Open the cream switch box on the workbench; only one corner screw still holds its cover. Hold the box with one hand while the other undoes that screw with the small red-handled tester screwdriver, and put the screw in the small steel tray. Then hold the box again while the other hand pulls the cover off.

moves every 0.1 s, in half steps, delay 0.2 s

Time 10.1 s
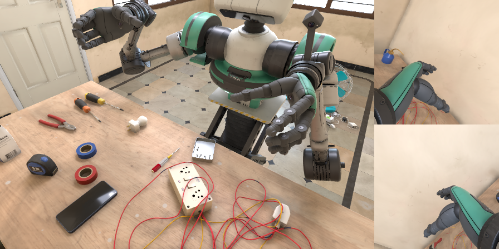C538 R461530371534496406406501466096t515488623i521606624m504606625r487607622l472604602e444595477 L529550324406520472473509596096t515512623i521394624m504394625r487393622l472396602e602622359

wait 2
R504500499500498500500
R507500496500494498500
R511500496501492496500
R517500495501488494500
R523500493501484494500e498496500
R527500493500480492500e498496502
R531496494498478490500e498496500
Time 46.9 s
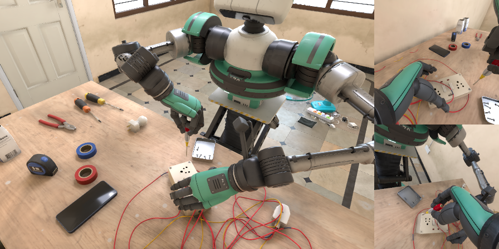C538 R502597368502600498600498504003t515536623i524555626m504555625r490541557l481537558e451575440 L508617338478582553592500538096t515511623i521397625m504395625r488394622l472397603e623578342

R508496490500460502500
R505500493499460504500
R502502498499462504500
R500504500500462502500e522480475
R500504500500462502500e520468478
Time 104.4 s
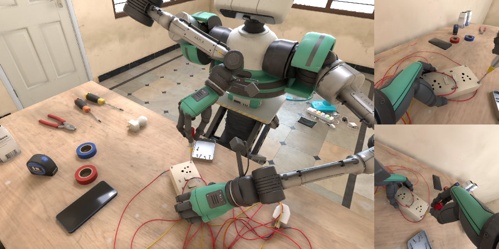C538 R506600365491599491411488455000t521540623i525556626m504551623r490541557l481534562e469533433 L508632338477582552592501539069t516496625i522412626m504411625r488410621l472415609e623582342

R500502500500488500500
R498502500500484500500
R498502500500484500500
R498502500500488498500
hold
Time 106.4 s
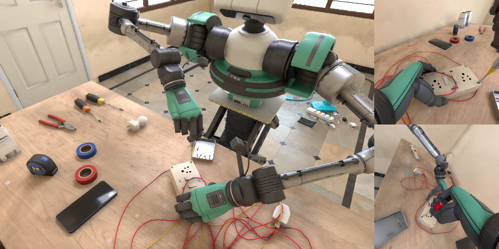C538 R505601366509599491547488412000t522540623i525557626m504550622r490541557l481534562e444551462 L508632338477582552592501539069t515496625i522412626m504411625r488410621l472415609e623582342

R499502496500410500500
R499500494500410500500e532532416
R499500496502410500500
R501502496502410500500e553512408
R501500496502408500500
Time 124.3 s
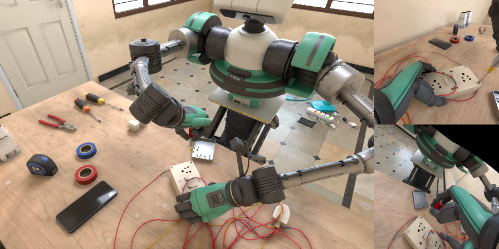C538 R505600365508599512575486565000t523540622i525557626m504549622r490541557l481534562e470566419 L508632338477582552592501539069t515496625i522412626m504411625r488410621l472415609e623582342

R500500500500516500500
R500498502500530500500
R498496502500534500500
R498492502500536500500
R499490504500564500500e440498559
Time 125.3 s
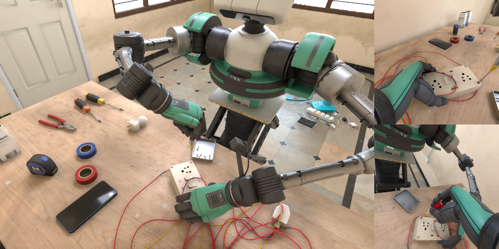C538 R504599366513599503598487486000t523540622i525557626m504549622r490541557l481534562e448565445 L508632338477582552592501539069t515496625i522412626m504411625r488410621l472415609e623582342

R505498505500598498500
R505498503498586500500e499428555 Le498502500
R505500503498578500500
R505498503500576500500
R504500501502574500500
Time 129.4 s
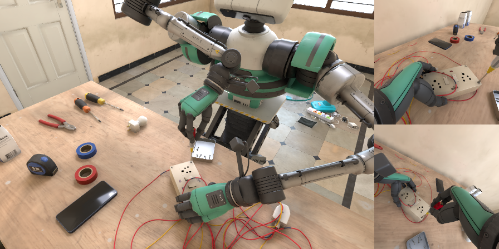C538 R506600365491599487417486447000t523540622i525557626m504549622r490541557l481534562e467533436 L508632338477582552592501539069t515496625i522412626m504411625r488410621l472415609e623582342

hold
R498502500500480500500
R498502502500458500500
R497502505500436500500e447512561
R497502505500420498500
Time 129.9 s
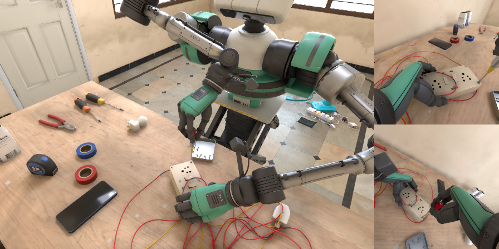C538 R506600365493599486423486438000t523540622i525557626m504549622r490541557l481534562e463534440 L508632338477582552592501539069t515496625i522412626m504411625r488410621l472415609e623582342

R496502503500412498500
R496502503500410498500e441540585
R496504501500412498500
R498504500500414498500
R496502499500420498500
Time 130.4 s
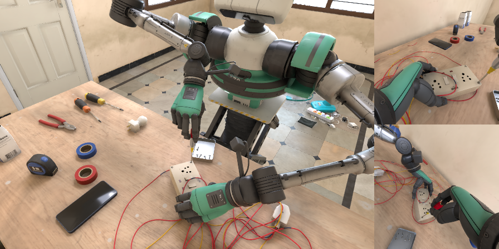C538 R506600366503599485476486404000t523540622i525557626m504549622r490541557l481534562e451540456 L508632338477582552592501539069t515496625i522412626m504411625r488410621l472415609e623582342

R495502497500426498500
R495502495500426498500e481566496
R497500494500422498500e484594472
R495500497500418498500
R497502496500414498500
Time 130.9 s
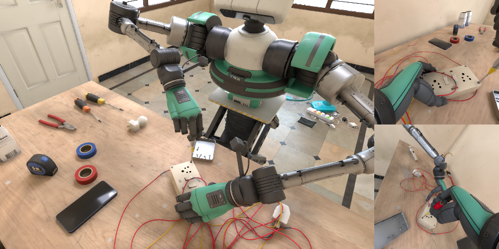C538 R506600366511599491545487412000t523540622i525557626m504549621r490541557l481534562e444551463 L508632338477582552592501539069t515496625i522412626m504411625r488410621l472415609e623582342

R499502496500412498500
R499500494502410500500
R499500494502410500500e545516408
R501500496502408500500
R501500496502408500500
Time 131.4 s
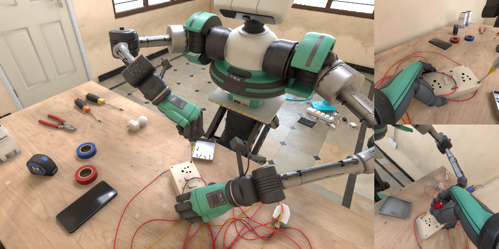C538 R505600365515599500593486467000t523541622i525557626m504549622r490541557l481534562e447568448 L508632338477582552592501539069t515496625i522412626m504411625r488410621l472415609e623582342

R503502495502410502500e576488410
R503500495500414502500
R501500496500426502500
R502500498502444502500e558486454
R500500500502470502500
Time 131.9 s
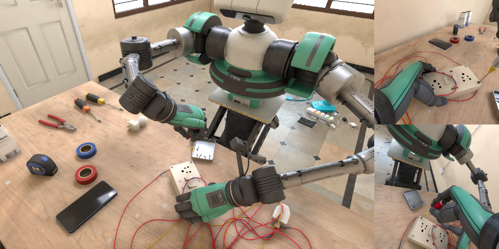C538 R505600365510599511586486549000t523541622i525557626m504549622r490541557l481534562e467567422 L508632338477582552592501539069t515496625i522412626m504411625r488410621l472415609e623582342

hold
hold
hold
R500498500500514500500
R500498500500530500500
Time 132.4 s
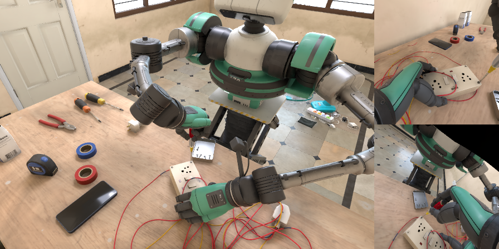C538 R505600365507599514575485564000t523541622i525557626m504549622r490541557l481534562e471565419 L508632338477582552592501539069t515496625i522412626m504411625r488410621l472415609e623582342

R498494502500534500500
R498492502500536500500
R499490504500562500500e440496559
R500492508500594500500e416494592
R498494511500610500500e413492615
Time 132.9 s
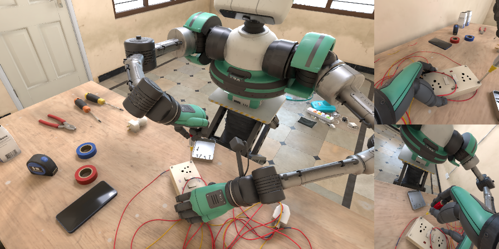C538 R505599365510599512590486541000t523541622i525557626m504549622r490541557l481534562e461566427 L508632338477582552592501539069t515496625i522412626m504411625r488410621l472415609e623582342

R498496509498614498500e426488621
R501498506498614498500e444474617
R503498504500610498500
R505500503500598498500
R505498503498584500500e501428557
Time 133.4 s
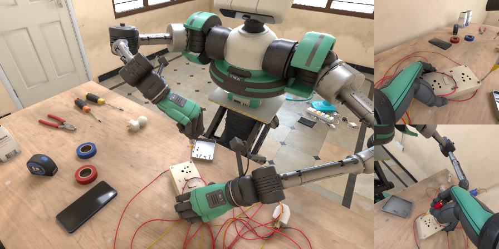C538 R505598366514599500589487457000t523541622i525557626m504549622r490541557l481534562e446562451 L508632338477582552592501539069t515496625i522412626m504411625r488410621l472415609e623582342

R505498503498576500500
R505498503500574500500
R505502503502572498500
R502500502500574500500e513478483
R502500498500586500500e516492456
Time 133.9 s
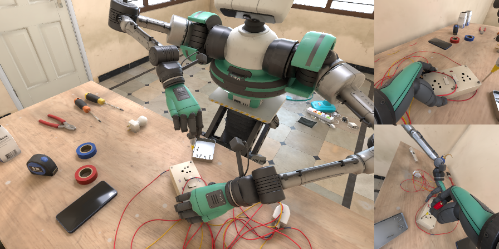C538 R506598366510599489528486405000t523541622i525557626m504549622r490541557l481534562e447543464 L508632338477582552592501539069t516496625i522412626m504411625r488410621l472415609e623582342

R501498496500600500500
R503496495500610502500
R503498495500614502500e581452392
R503498493500614502500
R501500494500610502500e596480398
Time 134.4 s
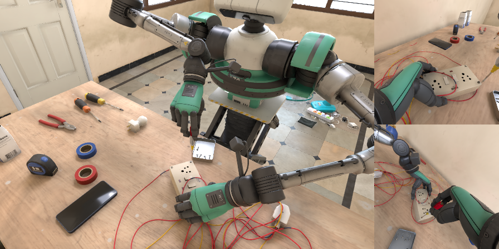C538 R506598366500599485456487411000t523541622i525557626m504549622r490541557l481534562e453539451 L508632338477582552592501539069t516496625i522412626m504411625r488410621l472415609e623582342

R502500498502574502500
R502504502502528502500
R501504504502498500500
R498504502502488500500
hold
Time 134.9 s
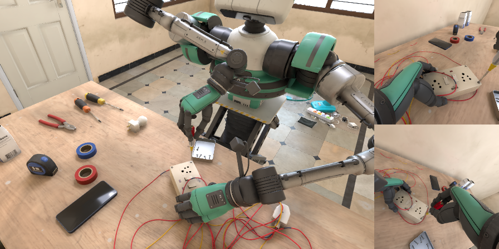C538 R506598365490599488408486462000t523541622i525557626m504549622r490541557l481534562e470534432 L508632338477582552592501539069t516496625i522412626m504411625r488410621l472415609e623582342

R500500500500496502500
hold
R500500500500500500500
R500500500
hold
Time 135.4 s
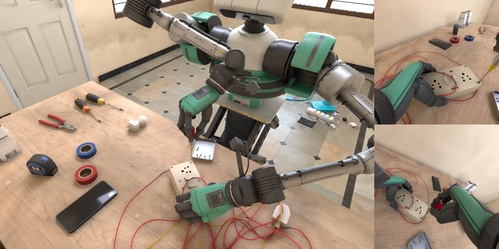C538 R506599365490599488411486457000t523541622i525557626m504549622r490541557l481534562e469534433 L508632338477582552592501539069t516496625i522412626m504411625r488410621l472415609e623582342

R498502500498500500500
hold
hold
R502500500500498498500
hold
R504500501500498500500
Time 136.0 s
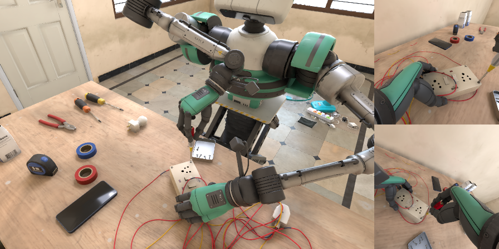C538 R506599365490599487411485457000t523541622i525557626m504549622r490541557l481534562e468534433 L508632338477582552592501539069t516496625i522412626m504411625r488410621l472415609e623582342

hold
R502500502500498500500
R500500500
hold
hold
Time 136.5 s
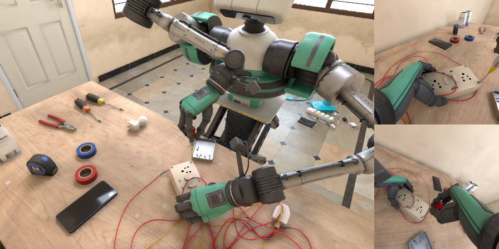C538 R506599365491599487412486456000t523541622i525557626m504549622r490541557l481534562e468534433 L508632338477582552592501539069t516496625i522412626m504411625r488410621l472415609e623582342

hold
R498500498
hold
R496500499500498500500
hold
R498500500500498500500
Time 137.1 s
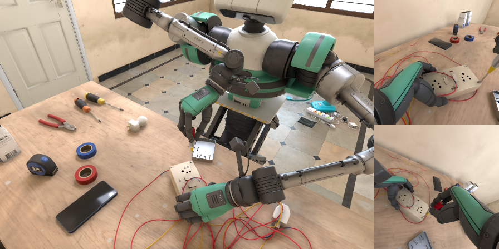C538 R506599365491599487412486455000t523541622i525557626m504549622r490541557l481534562e468534434 L508632338477582552592501539069t516496625i522412626m504411625r488410621l472415609e623582342

R498500500
hold
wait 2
R500498500
hold
R500496500500502502500
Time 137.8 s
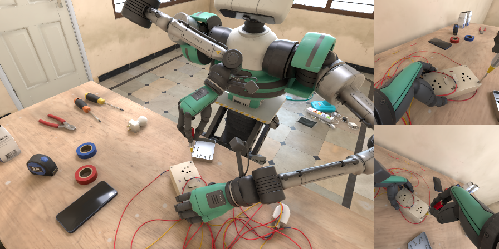C538 R506600365491599487412486454000t523541622i525557626m504549622r490541557l481534562e467534434 L508632338477582552592501539069t516496625i522412626m504411625r488410621l472415609e623582342

hold
R500498500500502500500
hold
hold
R500502500
R500502500500502500500
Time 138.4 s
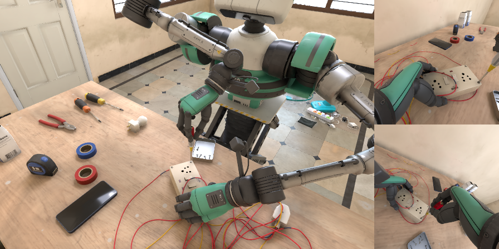C538 R506599365490599487412486456000t523541622i525557626m504549622r490541557l481534562e468534434 L508632338477582552592501539069t516496625i522412626m504411625r488410621l472415609e623582342

R500502500
R500500500500500500500
R502500500
R502500500
R502500500500498500500
R502500502
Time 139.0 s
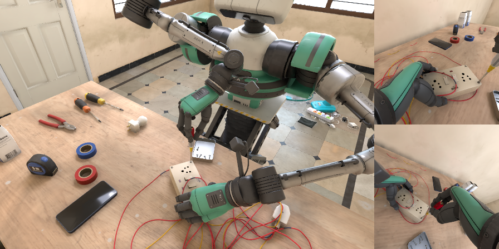C538 R506599365490599487411486456000t523541622i525557626m504549622r490541557l481534562e468534433 L508632338477582552592501539069t516496625i522412626m504411625r488410621l472415609e623582342

R502500502
hold
hold
hold
R500500500500494500500
R500502500500488500500
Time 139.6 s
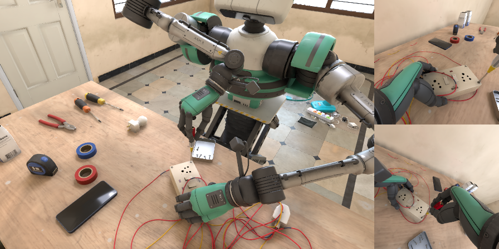C538 R506600365490599487412486455000t523541622i525557626m504549622r490541557l481534562e468534433 L508632338477582552592501539069t516496625i522412626m504411625r488410621l472415609e623582342

R498502500500484498500
R498502500500484498500
R498502500500490500500
R500500500
hold
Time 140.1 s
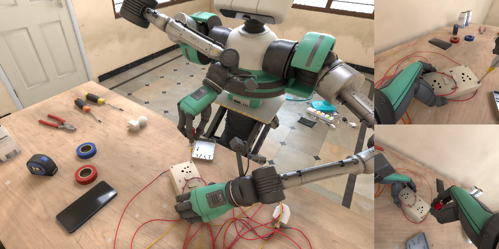C538 R506600365492599486417486445000t523541622i525557626m504549622r490541557l481534562e465535436 L508632338477582552592501539069t515496625i522412626m504411625r488410621l472415609e623582342

hold
R498502500500478500500e484498522
R498502502500454498500
R497502505500430498500
R497502505500416498500e435528582
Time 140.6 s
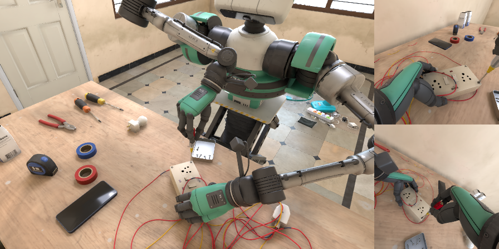C538 R506600365494599485427486433000t523541622i525557626m504548621r490541557l481534562e462535440 L508632338477582552592501539069t515496625i522412626m504411625r488410621l472415609e623582342

R496502503500420500500
R498502502500436500500
R500502500500462498500
hold
hold
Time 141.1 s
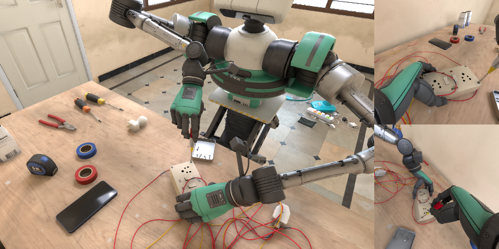C538 R506600366503599484474486404000t523541622i525557626m504548621r490541557l481534562e451541455 L508632338477582552592501539069t515496625i522412626m504411625r488410621l472415609e623582342

R500502500500500500500
hold
R500502500500496500500
R498502500500482500500
R498502500500462498500
R498504500502442498500e483518536
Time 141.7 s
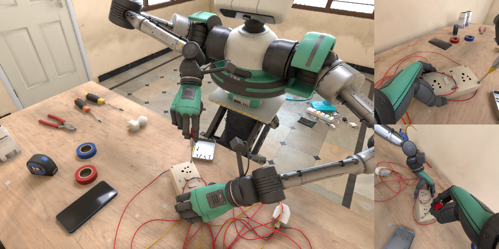C538 R506600366504599484478485404000t523541622i525557626m504548621r490541557l481534562e449542457 L508632338477582552592501539069t515496625i522412626m504411625r488410621l472415609e623582342

R496504501502430500500
R496502499500426500500
R495502495500426498500e480558504
R495502495500426498500e484576483
R495502495500420498500
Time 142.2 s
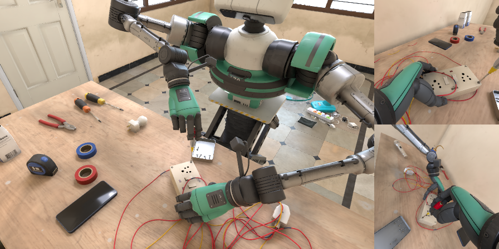C538 R506600366510599489527486405000t523541622i525557626m504548621r490541557l481534562e445547464 L508632338477582552592501539069t515496625i522412626m504411625r488410621l472415609e623582342

R497502496500416498500
R499502496500412498500
R499502496500412500500
R499502494500412500500e538520413
R499500494502412500500
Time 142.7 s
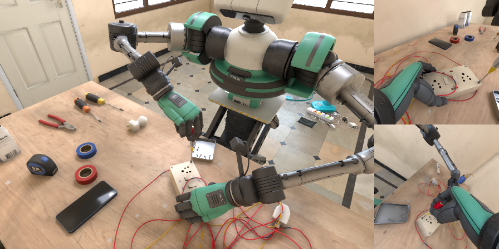C538 R505600366516599498583486446000t523541622i525557626m504548621r490541557l481534562e445564454 L508632338477582552592501539069t515496625i522412626m504411625r488410621l472415609e623582342

R501500494502412500500
R503502495500414500500
R501502496500414500500e575484414
R501500496500418502500
R501500496500432502500
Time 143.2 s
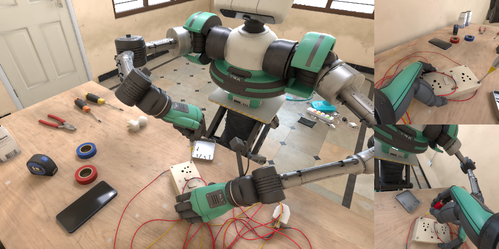C538 R505600365513599509597485519000t523541622i525557626m504548621r490541557l481534562e457568431 L508632338477582552592501539069t515496625i522412626m504411625r488410621l472415609e623582342

R502500498500452502500e551488459
R500500500502476502500
hold
R500500500500498500500
R500500500
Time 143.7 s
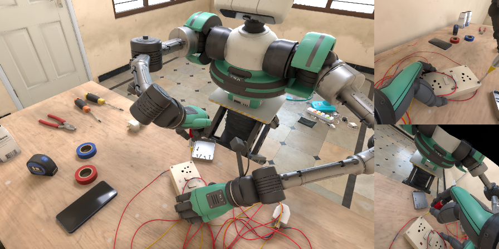C538 R505600365507599515575485564000t523541622i525557626m504548621r490541557l481534562e472564419 L508632338477582552592501539069t515496625i522412626m504411625r488410621l472415609e623582342

hold
hold
R500500500500516500500
R500498500500530500500
R498494502500534500500
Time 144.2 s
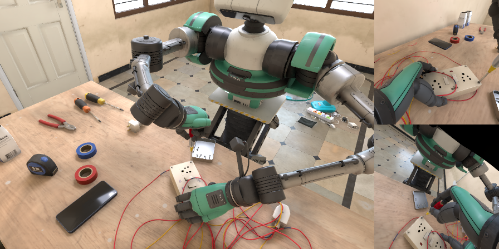C538 R505600365507599515576485564000t523541622i525557626m504548621r490541557l481534562e471564419 L508632338477582552592501539069t515496625i522412626m504411625r488410621l472415609e623582342

R498492502500536500500e463494532
R499492504500562500500e440494557
R497492507500592500500e416496592
R496494509500610498500e411496615
R498496511498614498500e423486625
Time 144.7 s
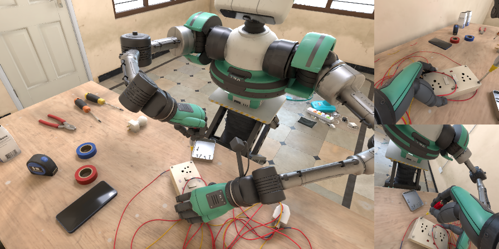C538 R505599365511599511596486525000t523541622i525557626m504548621r490541557l481534562e461564427 L508632338477582552592501539069t515496625i522412626m504411625r488410621l472415609e623582342

R502498508498614500500e442472621
R503498506500610500500e464452607
R505498503500598498500
R505498503498584498500
R505498503498576500500e516418538
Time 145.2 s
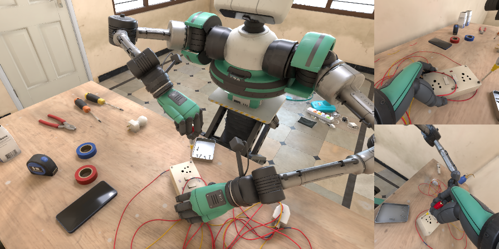C538 R505598366515599497573487433000t523541622i525557626m504548621r490541557l481534562e445558456 L508632338477582552592501539069t515496625i522412626m504411625r488410621l472415609e623582342

R505500503500572500500
R505500503500570500500
R504500501500568500500e516470489
R502500500500580500500e509502464
R501500496500596500500
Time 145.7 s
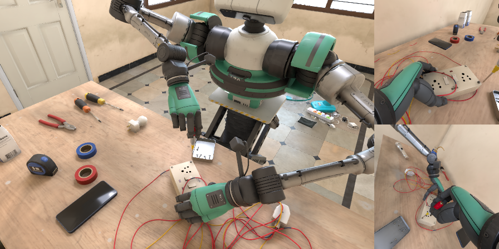C538 R506598366508599487511486402000t523541622i525557626m504548621r490541557l481534562e449538464 L508632338477582552592501539069t515496625i522411626m504411625r488410621l472415609e623582342

R501496496500608500500
R503496493500612502500
R503498493500614502500e593460390
R503500495500614502500
R502500498500584502500
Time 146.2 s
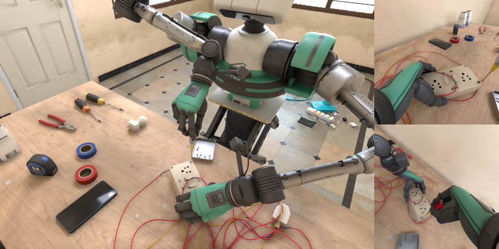C538 R506598365495599485428486432000t523541622i525557626m504548621r490541557l481534562e462532442 L508632338477582552592501539069t516496625i522412626m504411625r488410621l472415609e623582342

R502504500502536502500
R500504502502502500500
R498504502502488500500
hold
R500500500500496500500
